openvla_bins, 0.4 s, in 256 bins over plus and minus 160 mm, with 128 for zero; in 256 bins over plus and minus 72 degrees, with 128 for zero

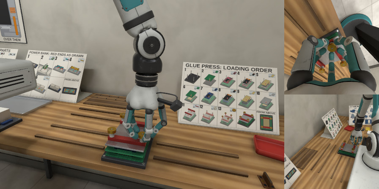R 4 113 485, -5 95 32, -99 -8 8, 34, tips 0 -25 146, 24 -8 147, 15 20 146, -15 20 146, -24 -8 146. Base. Camera 361, 4 -95 -32

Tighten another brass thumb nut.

128 131 129 129 124 126 38 128 132 128 123 130 128 125 124 128 131 125 128 132 129 128 128 128 128
